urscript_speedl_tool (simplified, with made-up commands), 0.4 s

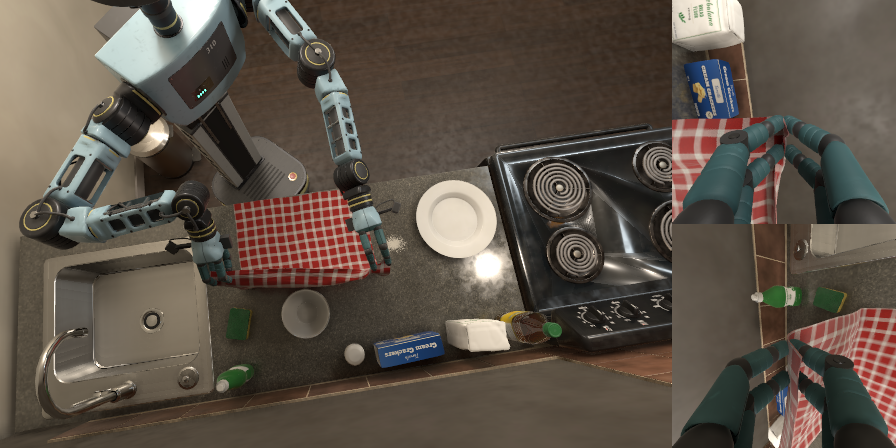R -285 898 57, 11 70 -70, -11 71 70, 0, tips 18 0 130, 19 11 133, -19 12 131, -19 1 128. L 98 892 100, 31 16 -94, -6 -98 -19, 0, tips 18 4 132, 19 -6 133, -19 -6 133, -19 7 132. Camera 2153, -1 98 21, 100 1 0

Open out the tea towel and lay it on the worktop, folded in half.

right: speedl(in_tool([-0.002, 0.057, 0.053, -0.02, 0.00, 0.00]), a=5)
right: rq_move(255)
right: set_thumb([0.000, 0.000, 0.000])
right: set_index([0.000, 0.000, 0.000])
right: set_middle([0.000, 0.000, 0.000])
right: set_ring([0.000, 0.000, 0.000])
left: speedl(in_tool([-0.007, -0.078, 0.009, 0.06, 0.01, -0.04]), a=5)
left: rq_move(255)
left: set_thumb([0.000, 0.000, 0.000])
left: set_index([0.000, 0.000, 0.000])
left: set_middle([0.000, 0.000, 0.000])
left: set_ring([0.000, 0.000, 0.000])
